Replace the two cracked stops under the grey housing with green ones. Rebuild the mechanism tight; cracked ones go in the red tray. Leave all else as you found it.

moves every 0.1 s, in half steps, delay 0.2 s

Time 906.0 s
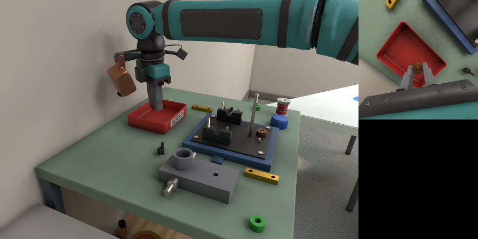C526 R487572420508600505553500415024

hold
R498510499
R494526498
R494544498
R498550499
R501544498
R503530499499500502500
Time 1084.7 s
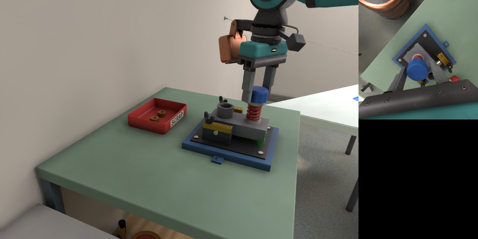C526 R548553394500600500426500433059

R502498499498356501500
R502498500498356500500
R502498500500356500500
R502498498500356500500
R501498498500358500500
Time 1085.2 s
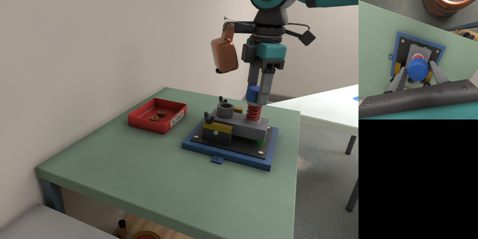C526 R548553394500600500531500405059

R501498498500358500500
R500498500500356500500
R502498499500356500500
R502498499500356500500
R502498500500356500500
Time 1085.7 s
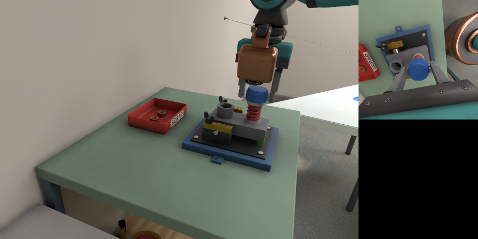C526 R548553394500600500598500479059

R502498500500364500500
R503498499500402500500
hold
hold
R501496499500498500477
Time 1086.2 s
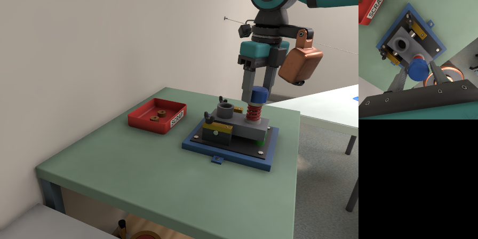C526 R548553394500600500578500562059

hold
hold
hold
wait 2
R501498499500546500500
R501498499500594500500
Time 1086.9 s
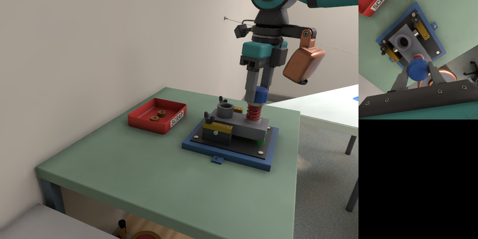C526 R548553394500600500574500568049

R501498498500632500500
R501498498500642500500
R501498498500642500500
R500498498500644500500
R500498498500644500500
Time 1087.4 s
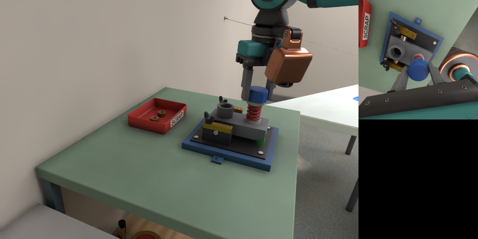C526 R548553394500600500600500502049

R499498498500644500500
R499498498500644500500
R502498499500644500500
R501498498499644502500
R501498498499644502500
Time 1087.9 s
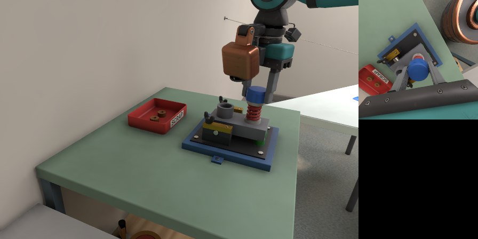C526 R549553394500600500552500414049

R500498498500644500500
R500498498500644500500
R500498498500644500500
R499498498500644500500
R499498498500644500500
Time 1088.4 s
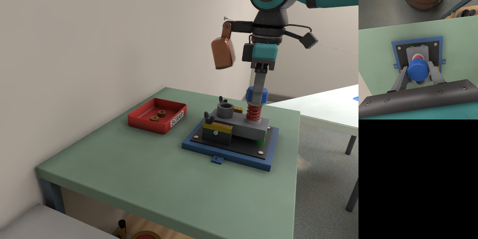C526 R549553394500600500452500412049

R500498500500644500500
R500498500500644500500
R501498498500644500500
R500498498500644500500
R500498498500642500500
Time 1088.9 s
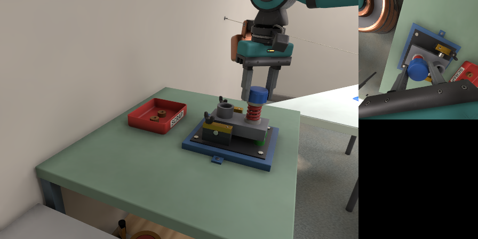C526 R548553394500600500400500498049

R499498498500642500500
R500498500500644500500
R500498500500644500500
R501498498500644500500
R501498498500644500500
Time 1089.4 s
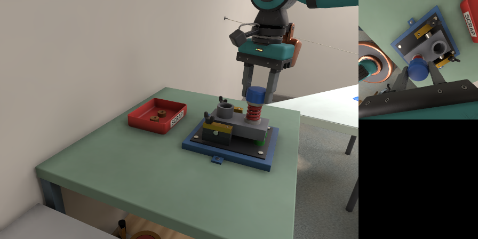C526 R548553394500600500439500579049

R500498498500636500500
R500498498500598500500
hold
hold
hold
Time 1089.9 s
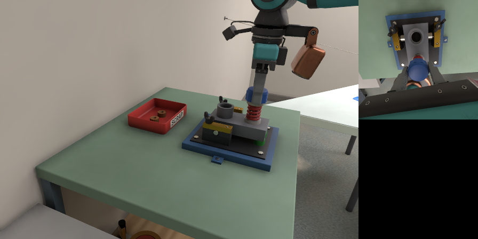C526 R548553394500600500533500594049

R500498500500500500500
hold
R499498498500500500510
hold
hold
R504496498
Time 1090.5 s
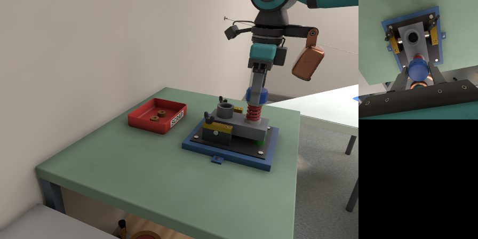C526 R548553394500600500540500592059

R504496498500478500500
R504496498500440500500
R502498499500402500500
R502498499500382500500
R502498500500376500500
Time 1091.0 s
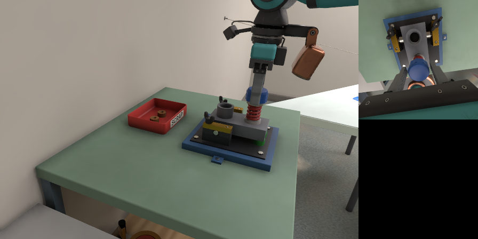C526 R548553394500600500522500597059

R502498500500374500500
R502498498502374500500
R501498498502374501500
R501496498502376501500
R501496499500376500500
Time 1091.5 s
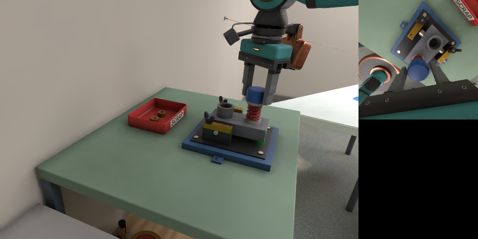C526 R548553394500600500437500578059

R502498499500376500500
R502498499500374500500
R502498499500374500500
R502498500500374500500
R502498500500398500500
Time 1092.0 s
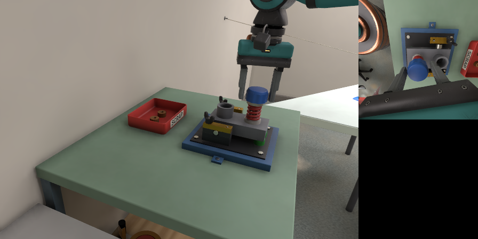C526 R548553394500600500400500498059

R502498499499436502500
hold
hold
R501498498500500500477
hold
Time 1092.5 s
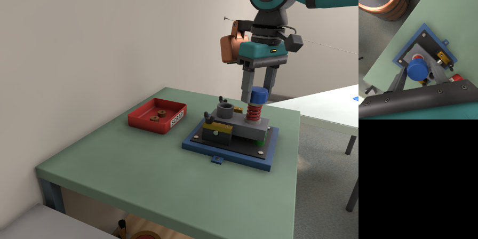C526 R548553394500600500416500446059

hold
hold
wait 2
R501498498500540500500
R501498498500580500500
R501498498500612500500
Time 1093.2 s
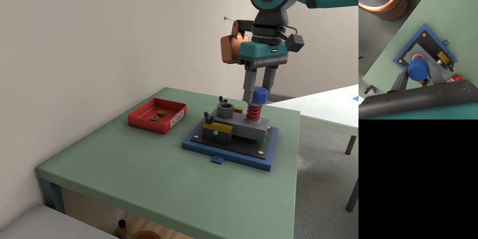C526 R548553394500600500416500446049

R501498498500620500500
R500498498500622500500
R500498498500618500500
R500498498500600500500
R499498498500576500500
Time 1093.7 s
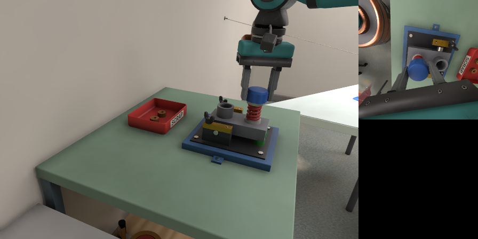C526 R548553394500600500401500513049

R499498498500560500500
R499498498500552500500
R500498500500550500500
R500498500500550500500
R501498499500550500500
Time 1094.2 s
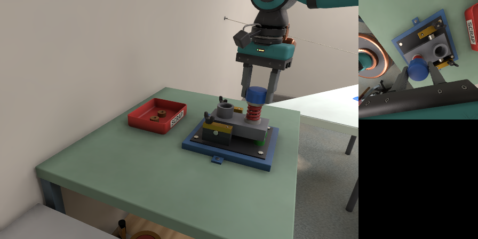C526 R548553394500600500425500566049

R501498498500552500500
R501498498500552500500
R501498498500552500500
R501498498500552500500
R501498498500550500500
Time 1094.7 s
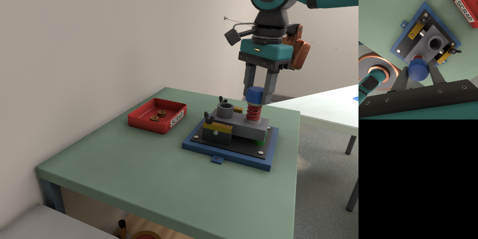C526 R548553394500600500453500588049

R501498498500542500500
R502498499500500500500
hold
hold
hold
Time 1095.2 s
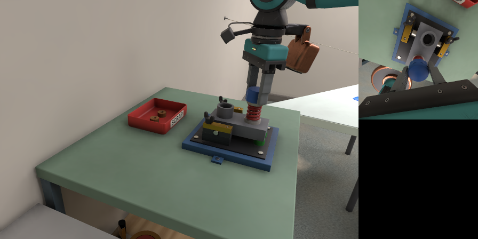C526 R548553394500600500478500598049

hold
R502498499500500500500
hold
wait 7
R502498499500500500510
hold
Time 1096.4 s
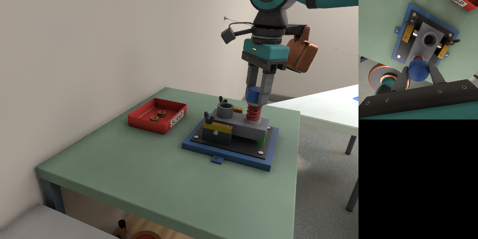C526 R548553394500600500475500597049

hold
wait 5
R502498501500496500500
R502498501500494500500
hold
hold
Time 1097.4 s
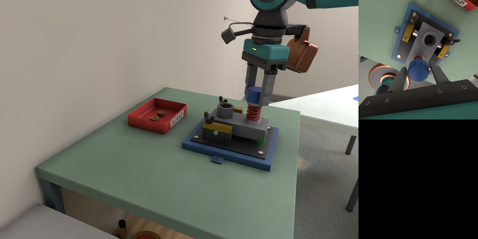C526 R548553394500600500475500597059

hold
R502482499
R504462499502500501540
R504430499502500501540
R504404499502500501540
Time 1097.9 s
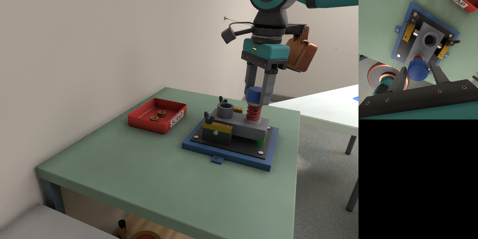C526 R548552394500600500472500596062

R502386499500500500526
R501382498
R501396498
R502420499
R502452501
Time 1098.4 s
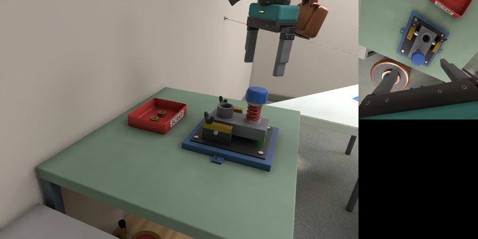C526 R549530394500600501472499596109

R502476501
hold
hold
hold
hold
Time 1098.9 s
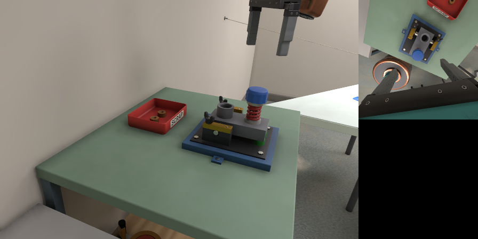C526 R549524394500600500472500596109

hold
hold
hold
hold
hold
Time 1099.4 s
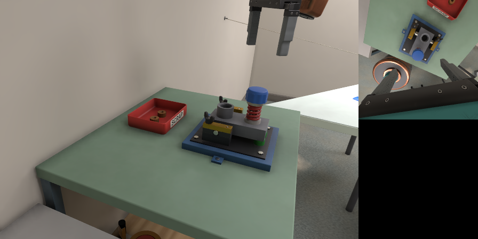C526 R549524394500600500472500596109

hold
hold
hold
hold
hold
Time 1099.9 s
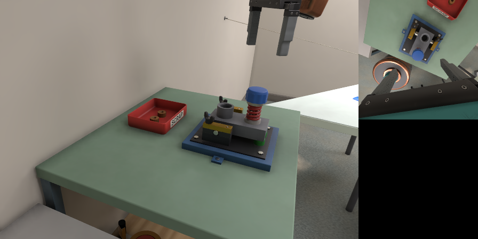C526 R549524394500600500472500596109

done
